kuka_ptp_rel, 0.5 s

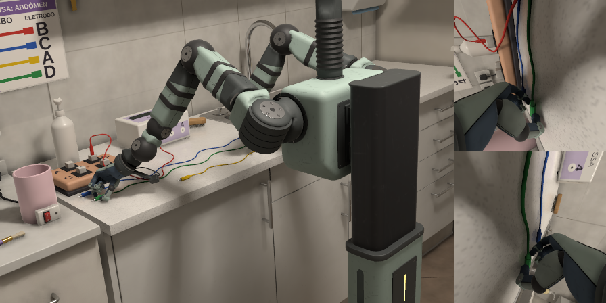R joints 122 -10 20 100 59 12 -6, 552 -239 2, 1 -72 -69, 100 1 0, 12, tips 14 22 90, 15 57 91, 5 36 62, -9 33 55. L joints 122 -9 -21 105 16 21 -11, 548 419 2, -1 70 -72, -100 0 1, 12, tips 14 -22 90, 14 -57 91, 6 -36 62, -8 -34 55. Torso joints 722. Base. Camera -798 1077 614, 72 -61 -33, -67 -74 -8

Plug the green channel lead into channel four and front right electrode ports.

R: GRIP(3.7)
R: SET_thumb({thumb_x 0.0, thumb_y 5.6, thumb_z -0.1})
R: SET_index({index_x 0.1, index_y -7.1, index_z 0.1})
L: GRIP(3.0)
L: SET_thumb({thumb_x 0.8, thumb_y -5.9, thumb_z -0.7})
L: SET_index({index_x 0.5, index_y 8.3, index_z -0.1})
